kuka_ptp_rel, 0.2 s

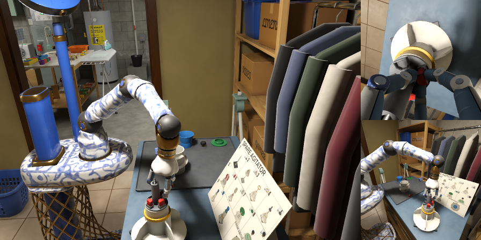R joints 27 49 -43 67 24 78 -53, 400 -435 178, -15 -2 -99, 97 -21 -14, 11, tips 0 -14 146, 12 7 147, -12 6 147. Torso joints 577. Base. Camera 457 -1264 803, 2 92 -39, 100 -4 -4

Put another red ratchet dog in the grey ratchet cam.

PTP_REL {A1 -0.16, A2 -0.08, A3 0.00, A4 0.09, A5 -0.03, A6 -0.01, A7 0.12}
GRIP(13.5)
SET_thumb({thumb_x 0.0, thumb_y -1.4, thumb_z 0.2})
SET_index({index_x 2.6, index_y 1.4, index_z 0.6})
SET_middle({middle_x -2.6, middle_y 1.5, middle_z 0.5})
